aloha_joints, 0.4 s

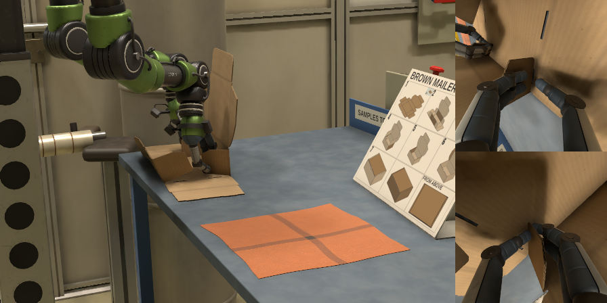R joints -44 -2 83 -8 -101 0, 366 9 23, 33 15 -93, 64 69 33, 0, tips 0 -7 144, 12 8 146, -12 6 145. L joints 20 -7 85 5 -78 -110, 392 227 34, 4 -70 -71, 0 71 -70, 12, tips 0 15 146, 12 -14 146, -12 -14 146. Torso joints 784. Base. Camera -243 -1759 536, 34 91 -25, 93 -36 -4
[0.353, -0.115, 1.484, 0.084, -1.366, -1.918, 0.10, 0.000, 0.015, 0.146, 0.012, -0.014, 0.146, -0.012, -0.014, 0.146, -0.760, -0.036, 1.440, -0.132, -1.759, 0.004, 0.00, 0.000, -0.007, 0.144, 0.012, 0.008, 0.146, -0.012, 0.006, 0.145, 0.784, 0.000, 0.000, 0.000]

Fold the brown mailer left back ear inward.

[0.282, -0.200, 1.562, 0.081, -1.318, -1.673, 0.12, 0.000, 0.016, 0.146, 0.012, -0.017, 0.147, -0.012, -0.015, 0.147, -0.756, -0.032, 1.420, -0.127, -1.741, -0.004, 0.00, 0.000, 0.002, 0.141, 0.012, -0.010, 0.136, -0.012, -0.010, 0.137, 0.783, 0.000, 0.000, 0.000]
